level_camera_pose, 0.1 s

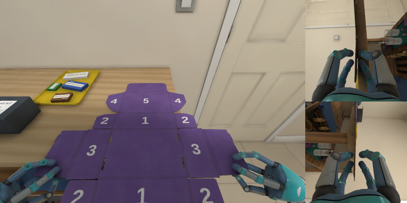R 220 344 146, -91 0 42, 29 -73 62, 22, tips 0 -18 123, 18 0 123, 0 18 123, -17 0 123. L -254 346 136, 70 -2 71, 49 73 -47, 20, tips 0 17 123, 17 0 123, 0 -17 123, -17 0 123. Base. Head 0 40. Camera 349, 0 65 76, 100 0 0
R555586287409500542529427562022t500500500i500500500m500500500r500500500 L437586284570498571549573453020t500500500i500500500m500500500r500500500 B500500500 E500500

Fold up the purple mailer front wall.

R557586286409501542529428563027t500497500i503500500m500504500r496500500 L435587282570501571549573451026t500503500i502500500m500497501r497500500
